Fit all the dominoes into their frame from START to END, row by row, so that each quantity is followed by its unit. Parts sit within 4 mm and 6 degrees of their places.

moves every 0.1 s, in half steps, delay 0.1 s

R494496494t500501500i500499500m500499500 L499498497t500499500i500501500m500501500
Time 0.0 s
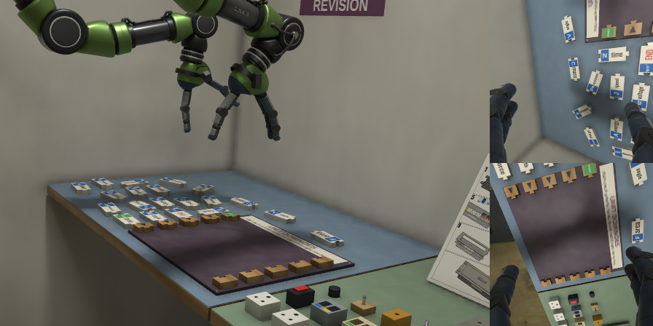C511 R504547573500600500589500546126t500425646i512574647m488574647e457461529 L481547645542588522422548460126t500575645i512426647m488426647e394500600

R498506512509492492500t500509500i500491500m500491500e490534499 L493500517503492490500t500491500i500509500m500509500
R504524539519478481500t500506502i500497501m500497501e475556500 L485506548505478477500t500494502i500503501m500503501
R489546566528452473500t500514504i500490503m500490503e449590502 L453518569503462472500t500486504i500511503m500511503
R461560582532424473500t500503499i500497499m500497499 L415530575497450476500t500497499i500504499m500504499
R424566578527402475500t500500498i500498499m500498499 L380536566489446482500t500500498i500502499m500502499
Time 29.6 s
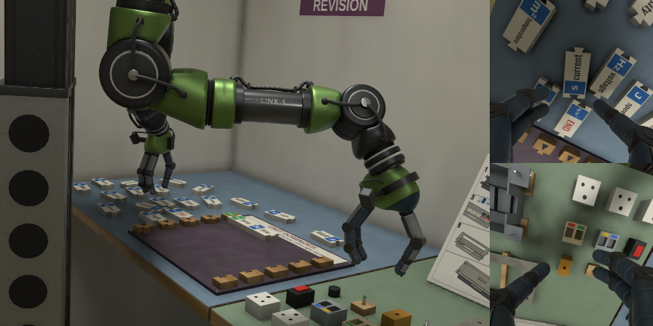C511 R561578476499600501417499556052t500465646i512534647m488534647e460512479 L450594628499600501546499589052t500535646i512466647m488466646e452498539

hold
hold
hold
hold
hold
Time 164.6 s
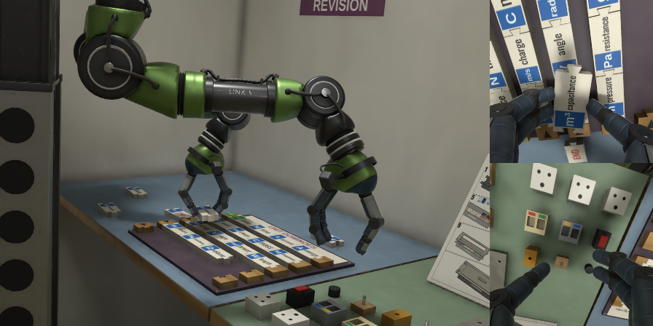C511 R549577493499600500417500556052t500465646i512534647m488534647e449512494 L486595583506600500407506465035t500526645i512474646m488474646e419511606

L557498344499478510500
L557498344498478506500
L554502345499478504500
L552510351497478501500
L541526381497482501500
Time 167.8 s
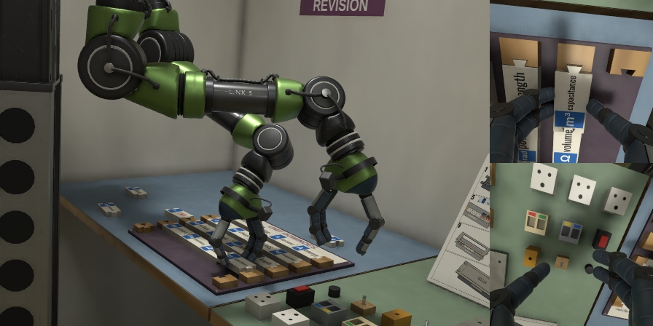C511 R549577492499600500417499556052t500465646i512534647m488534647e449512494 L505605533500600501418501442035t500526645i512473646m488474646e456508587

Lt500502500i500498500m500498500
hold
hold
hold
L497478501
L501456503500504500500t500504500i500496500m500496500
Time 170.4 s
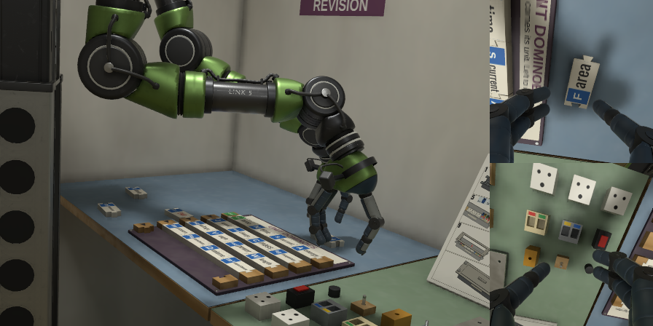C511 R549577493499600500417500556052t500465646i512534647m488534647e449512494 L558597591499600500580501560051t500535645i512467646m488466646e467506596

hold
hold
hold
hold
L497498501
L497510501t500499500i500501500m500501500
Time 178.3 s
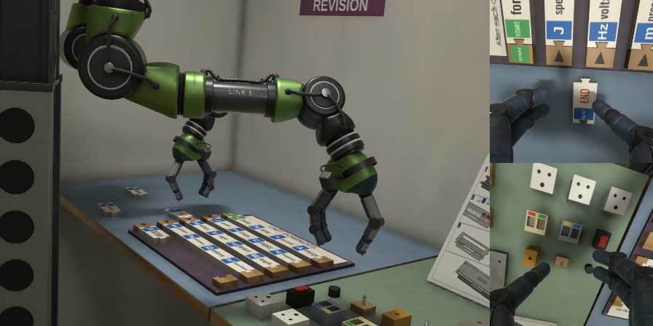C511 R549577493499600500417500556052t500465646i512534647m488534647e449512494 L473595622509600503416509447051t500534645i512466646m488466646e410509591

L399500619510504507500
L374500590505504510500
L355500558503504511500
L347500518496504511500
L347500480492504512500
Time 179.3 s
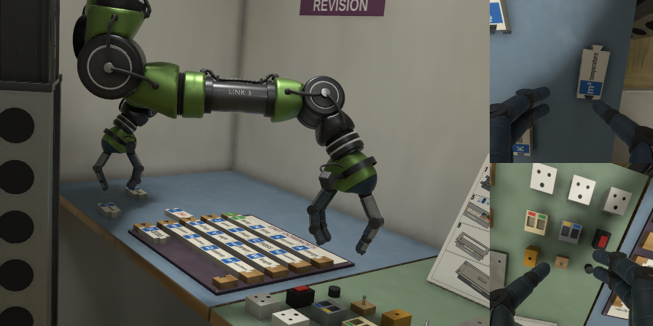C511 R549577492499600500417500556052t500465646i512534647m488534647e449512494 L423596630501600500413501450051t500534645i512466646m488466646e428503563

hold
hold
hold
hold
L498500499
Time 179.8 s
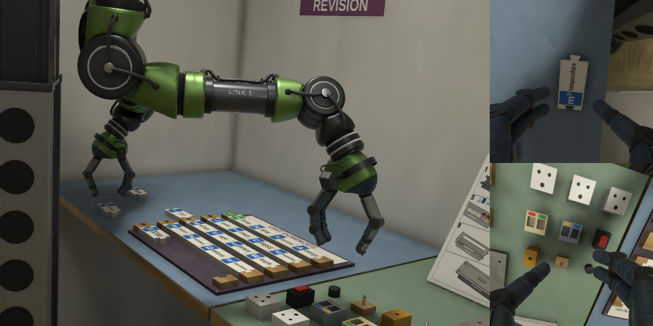C511 R549577493499600500417500556052t500465646i512534647m488534647e449512494 L420598624500600500413500451051t500534645i512466646m488466646e432501557

hold
L498504499t500498500i500502500m500502500
L498524499t500496500i500503500m500503500
L497544501t500498500
L497554501t500496500i500503500m500503500
L497550501t500490498i500508499m500508499
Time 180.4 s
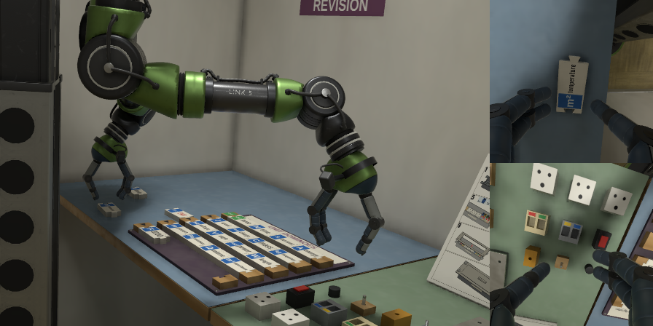C511 R549577492499600500417500556052t500465646i512534647m488534647e449512494 L420602624500600500413500451047t500532645i512468646m488468646e432501559

L499532502t500496500i500504500m500504500
L500516500t500497501i500504501m500504501
Lt500498500i500502500m500502500
L498502499t500487496i500509498m500509498
Lt500479492i500516495m500515495
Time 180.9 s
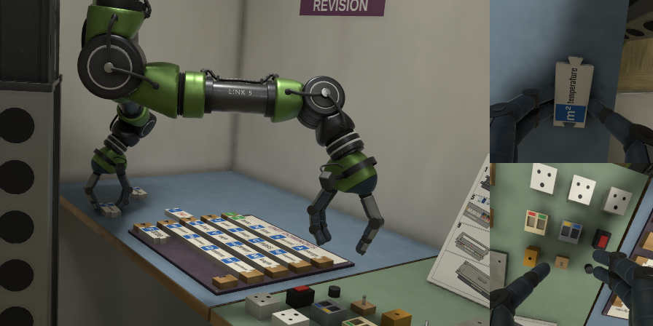C511 R549577492499600500417500556052t500465646i512534647m488534647e449512494 L419608624500600500413500451038t500527645i512473647m488473647e432503562

L499496502t500481493i500514496m500514496
L505468512t500482495i500515496m500515496
L515440530t500484495m500514496
L542434566503500499500i500514496
L572444595504498499500t500485496m500513497
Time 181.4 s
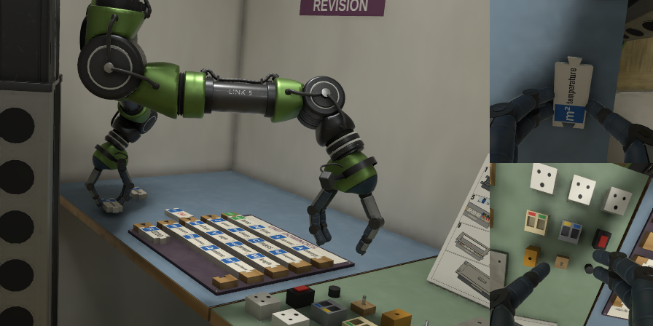C511 R549577492499600500417500556052t500465646i512534647m488534647e449512494 L420604626500600500413500451034t500525644i512473646m488473646e431503561

L608462600508498496500i500513497
L635474584508498494500t500486496m500512497
L655486548509496490500i500512497
L663492511508496488500t500487496m500511497
L659496463502496488500i500511497
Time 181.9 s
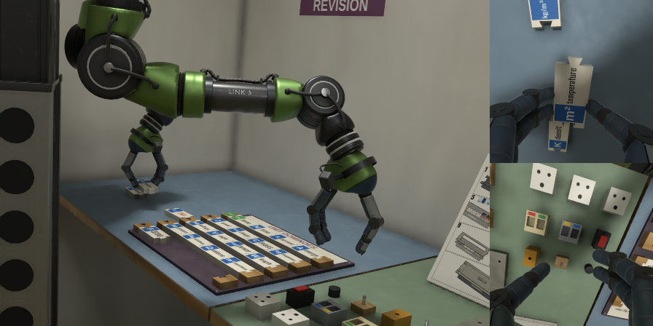C511 R549577493499600500417500556052t500465646i512534647m488534647e449512494 L443596644502600506414505450035t500525644i512473646m488473646e421508577

L648498426497496489500
L626500391493496489500t500488496
L604500368492496491500
L574500349490498493500t500488497
L549500337489498496500
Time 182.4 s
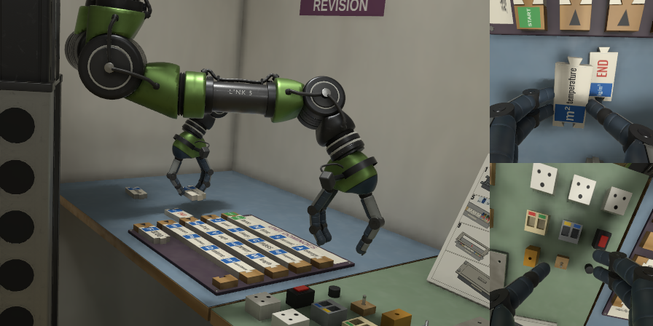C511 R549577493499600500417500556052t500465646i512534647m488534647e449512494 L474595629508599507416510447035t500525644i512473646m488473646e415510591

L519500330487496500500
L499500327488496505500
L478500329491494510500
L462500330492494512500
L447506332494494511500
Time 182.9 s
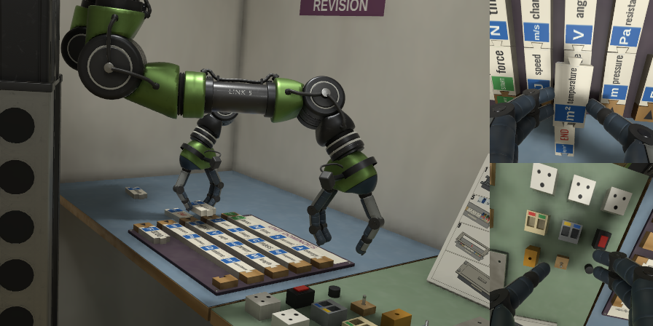C511 R549577492499600500417500556052t500465646i512534647m488534647e449512494 L479595593506600502417506445035t500525645i512473646m488473646e410509603

L440512340497496510500
L444530366496496505500
L457542400
L472536443
L488520473
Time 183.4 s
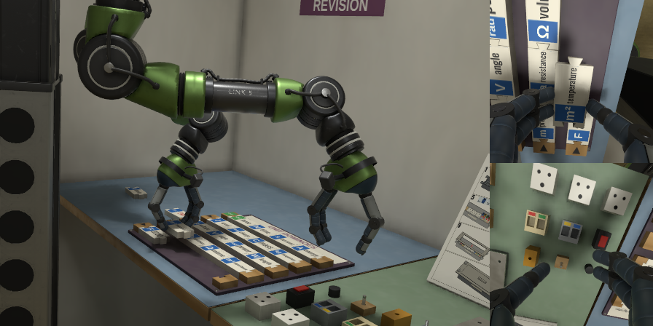C511 R549577493499600500417500556052t500465646i512534647m488534647e449512494 L469599562500600501418501443035t500525645i512473646m488473646e416510614

L494508492497498501500i500510498m500510498
hold
hold
hold
L497502501
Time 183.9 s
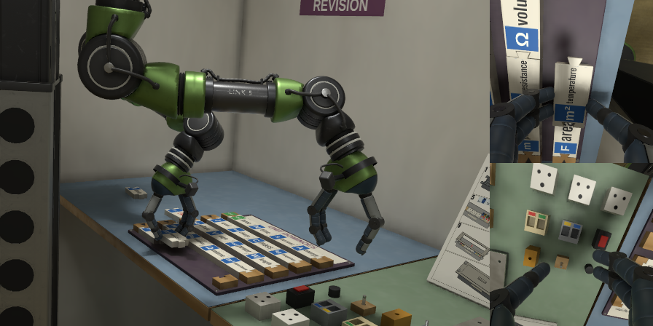C511 R549577493499600500417500556052t500465646i512534647m488534647e449512494 L468602559500600500419500442035t500525645i512473647m488473646e418510614

L497504501
L497508501
L498510499t500489497
L498514499
L498516499t500492498i500507498m500507498
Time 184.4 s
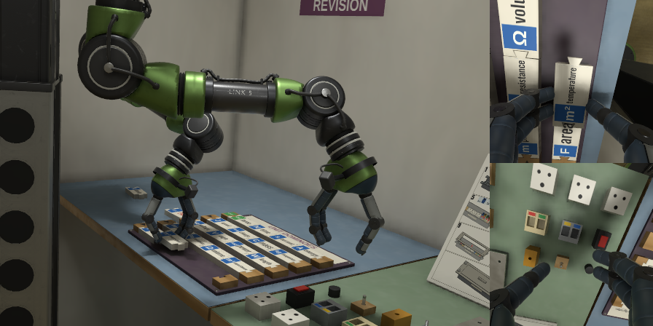C511 R549577492499600500417500556052t500465646i512534647m488534647e449512494 L467603559500600500419500442035t500525645i512473647m488473646e418510614

L497518501t500497499i500503499m500502499
L497518501t500501500i500499500m500499500
Lt500502500i500498500m500498500
hold
hold
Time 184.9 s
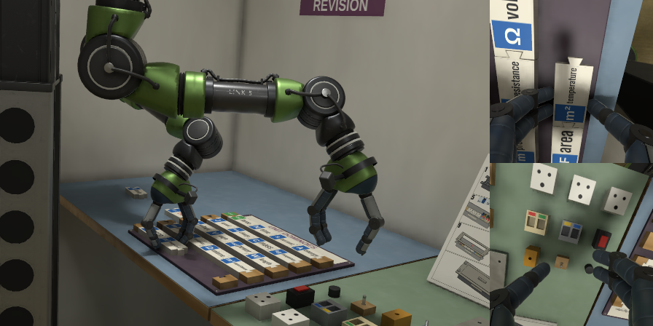C511 R549577492499600500417500556052t500465646i512534647m488534647e449512494 L467606559500600500419500442039t500527645i512471647m488471646e419511613

hold
L498480499
L501458504t500504500i500496500m500497500
L520438530t500506500i500495500m500495500
L539436561t500506500
L553452601501502498500t500504501
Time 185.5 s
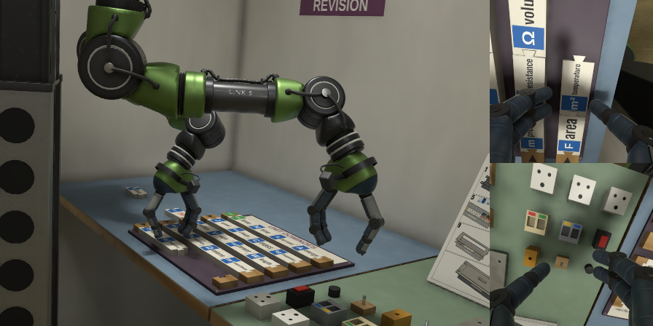C511 R549577492499600500417500556052t500465646i512534647m488534647e449512494 L469599562500600500418500442047t500532645i512468647m488468646e417510614

L556474632501504496500
L544490655501504492500
L524498665502504488500t500501500
L502500671506504487500
L481500668509504490500
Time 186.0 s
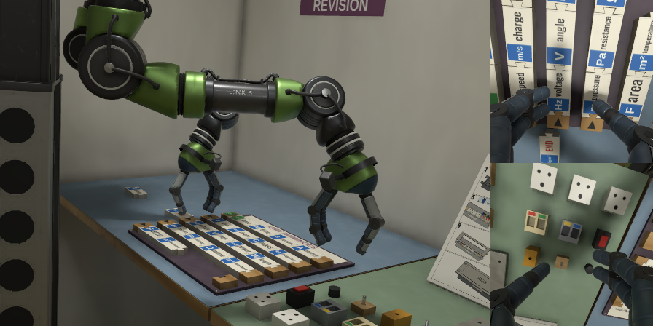C511 R549577493499600500417499556052t500465646i512534647m488534647e449512494 L479595591505600498417503444052t500535646i512466647m488466646e410509605

L461500666510504495500
L446500661511506499500
L431500656511506504500
L418500650511504506500
L407500644510504507500
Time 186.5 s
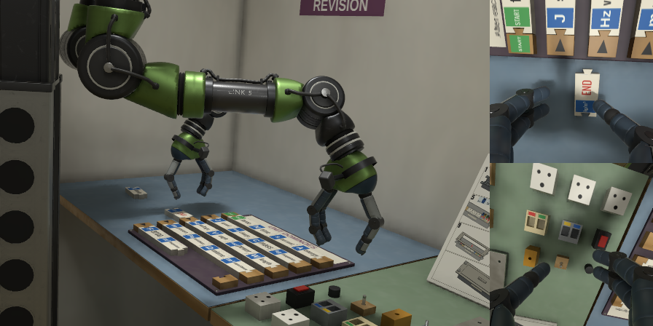C511 R549577492499600500417500556052t500465646i512534647m488534647e449512494 L470595626508600503416508447052t500535646i512466647m488466646e412509590

L398500639508504509500
L389500634503504509500
L383500628498504512500
L374502623494504511500
L373504614493504510500
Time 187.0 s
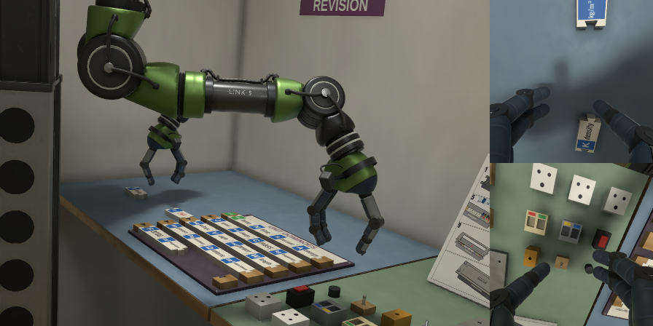C511 R549577492499600500417500556052t500465646i512534647m488534647e449512494 L448595654503600504414505449052t500535645i512466647m488466646e425510587

L385516595494504506500
L406524570
L438522541499502504500
hold
hold
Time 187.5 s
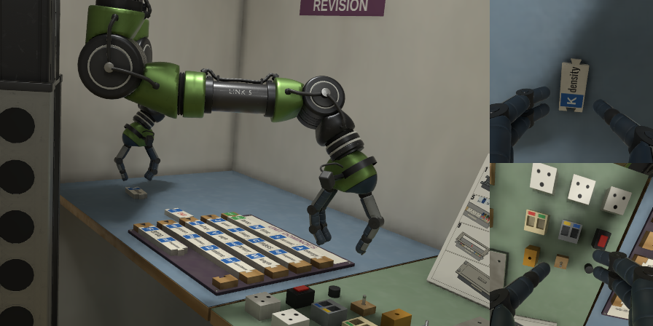C511 R549577493499600500417500556052t500465646i512534647m488534647e449512494 L429598671501600500413500451052t500535645i512466647m488466646e433512599

hold
hold
hold
L500524500t500498500i500501500m500501500
L500546500t500493498i500506499m500505499
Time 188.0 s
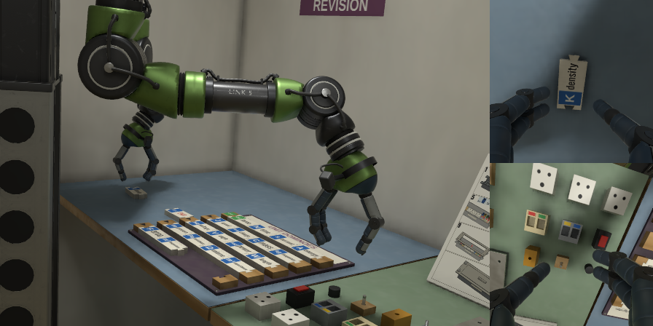C511 R549577493499600500417500556052t500465646i512534647m488534647e449512494 L428599671500600500413500451052t500535645i512466647m488466646e433512600

L500556500t500497500i500502500m500502500
L498550499t500490498i500508499m500508499
L498532499t500499501i500502501m500502501
Lt500496501i500504501m500504501
Lt500501501i500500501m500499501
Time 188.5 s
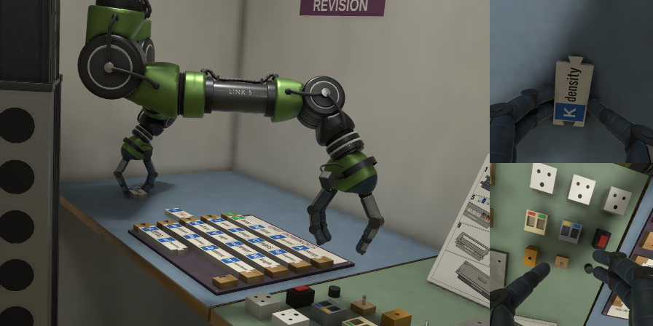C511 R549577493499600500417500556052t500465646i512534647m488534647e449512494 L428608671500600500413500451040t500528645i512472647m488471646e434512604

L498500499t500489497i500509498m500509498
Lt500479492i500517495m500516495
L500494500t500478492i500518494m500517495
L508466496t500481494i500517495
L519436485t500484495i500516496m500515496
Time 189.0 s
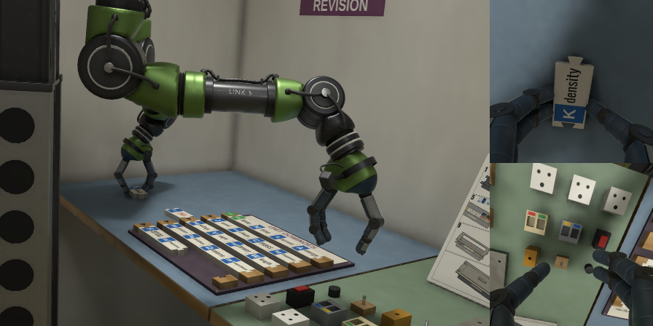C511 R549577493499600500417500556052t500465646i512534647m488534647e449512494 L428608671500600500413500451034t500525644i512474646m488473646e434512604

L557428462504498499500t500485496i500515496m500514497
L592438435508498496500t500486496i500514496m500513497
L617458412510498495500i500513496m500512497
L624476397509498492500t500486496i500512497
L619490385507498490500t500487496m500511497
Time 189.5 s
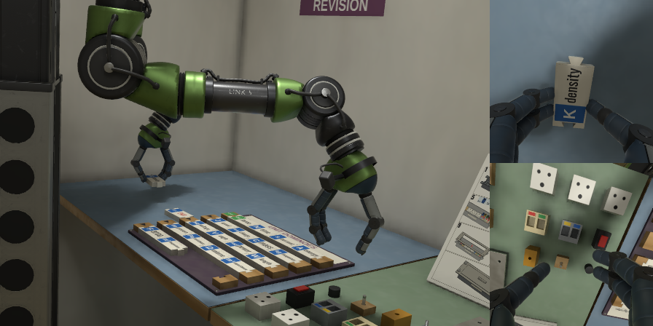C511 R549577493499600500417500556052t500465646i512534647m488534647e449512494 L444596661501600505413503450035t500525644i512474646m488474646e430512592

L611496376504496489500t500487497i500511497
L603500369500496487500t500488497
L597500363495496488500m500510497
L587500356493496489500
L578500351490496493500m500510498
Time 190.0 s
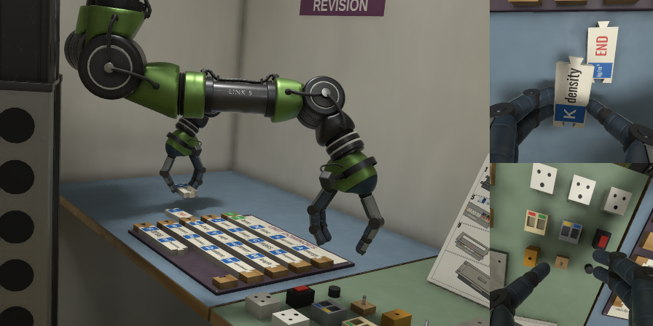C511 R549577493499600500417500556052t500465646i512534647m488534647e449512494 L468595634507599508415510448035t500526645i512474646m488474646e417510588

L567500345489498496500t500488497i500510497
L559500343488498498500
L549500337487496502500
L539500334487496506500
L527498332491496510500
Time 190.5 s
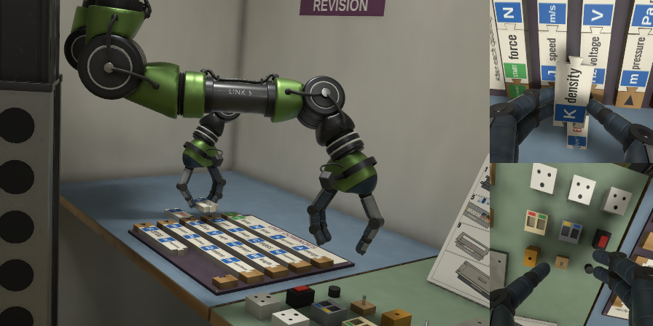C511 R549577493499600500417500556052t500465646i512534647m488534647e449512494 L482595602507600503416508446035t500526645i512474646m488474646e411509599

L517498331494496511500
L503498329497496510500
L493500327498496508500
L480504329
L471510337497496503500t500489497m500509498
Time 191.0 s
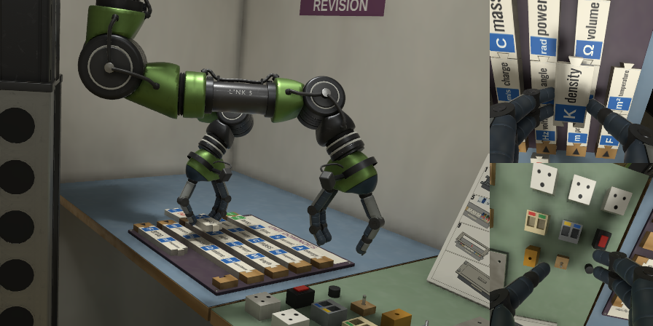C511 R549577493499600500417500556052t500465646i512534647m488534647e449512494 L484595566501600502417502444035t500526645i512474646m488474646e422511607

L468528366i500509498
L471540402
L481536443496498501500
Li500510498
hold
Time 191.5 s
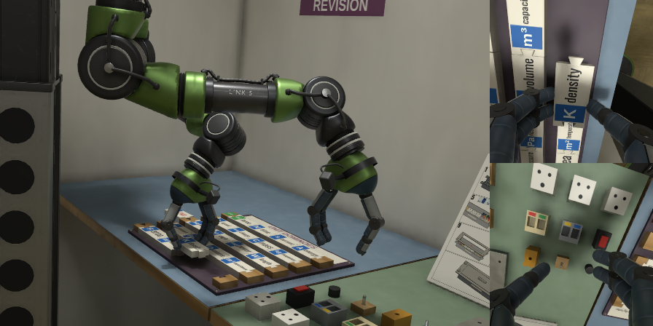C511 R549577492499600500417499556052t500465646i512534647m488534647e449512494 L479601543500600501418501442035t500526645i512474646m488474646e432512604

hold
hold
L497502501
L497504501500498500500
L497508501
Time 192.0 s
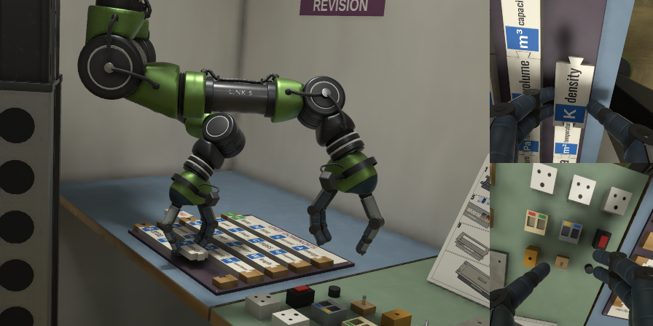C511 R549577492499600500417500556052t500465646i512534647m488534647e449512494 L479602543500600500419500442035t500526645i512474647m488474646e433512603

L497510501
L497514501t500490498i500509498m500508498
L497516501t500493498i500507498m500506498
L498518499t500497500i500502500m500502500
L498516499t500501500i500499500m500499500
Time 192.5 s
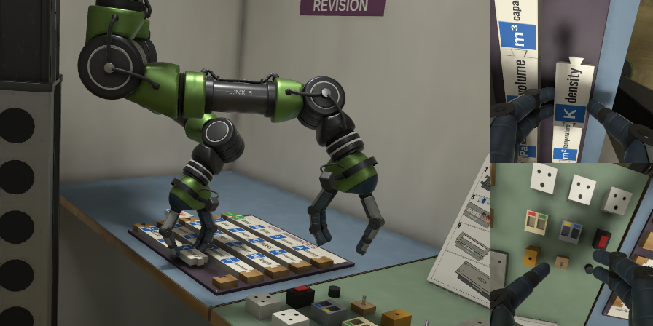C511 R549577492499600500417500556052t500465646i512534647m488534647e449512494 L479605543500600500419500441036t500526645i512474647m488473646e433512603

Lt500502500i500498500m500498500
Li500498500m500498500
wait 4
L497500501i500499500
L497500503
hold
